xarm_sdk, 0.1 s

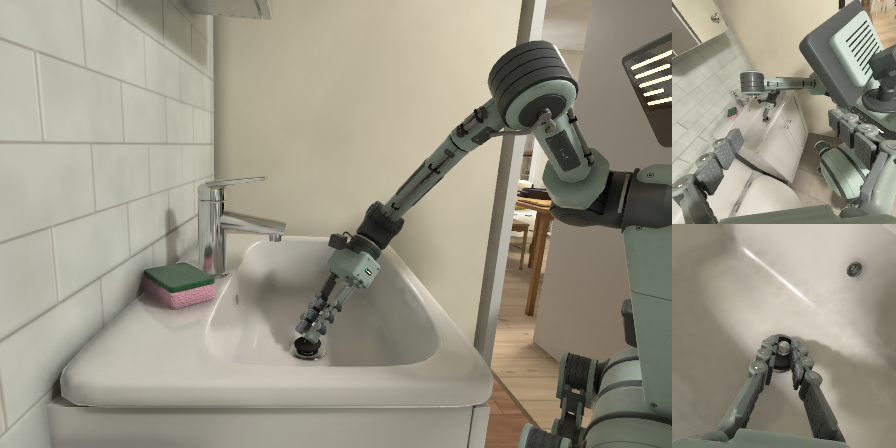R 471 -533 744, 64 -14 -76, -21 -98 0, 18. L 355 66 1213, -20 -90 -40, -96 26 -12, 116. Camera 928 -106 1061, -75 -63 -20, -65 76 6
right.set_servo_cartesian([470.8, -532.8, 743.6, 179.8, -40.8, -11.8])
right.set_gripper_position(135)
left.set_servo_cartesian([354.9, 65.7, 1213.1, -163.6, -65.6, -120.3])
left.set_gripper_position(850)

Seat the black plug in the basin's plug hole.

right.set_servo_cartesian([470.4, -532.3, 733.3, 180.4, -40.9, -12.6])
right.set_gripper_position(2)
left.set_servo_cartesian([354.8, 65.8, 1213.0, -163.6, -65.6, -120.3])
